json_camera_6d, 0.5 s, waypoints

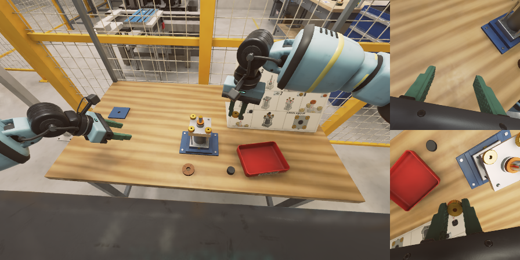R 141 -57 501, 0 63 78, -94 -27 22, 24. L -272 4 548, 48 14 87, 67 58 -47, 64. Base. Camera 557, 0 -62 -78
{"right": {"position": [0.141, -0.057, 0.501], "rotation": [-0.350, 0.731, -0.586, -0.937, -0.272, 0.219], "gripper": 0.024}, "left": {"position": [-0.272, 0.004, 0.548], "rotation": [0.573, -0.799, -0.183, 0.665, 0.584, -0.465], "gripper": 0.064}, "base": [0.000, 0.000, 0.000]}

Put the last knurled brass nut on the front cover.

{"right": {"position": [0.055, -0.081, 0.528], "rotation": [0.084, 0.783, -0.617, -0.996, 0.066, -0.051], "gripper": 0.000}, "left": {"position": [-0.272, 0.004, 0.548], "rotation": [0.570, -0.799, -0.193, 0.666, 0.587, -0.461], "gripper": 0.064}, "base": [0.000, 0.000, 0.000]}
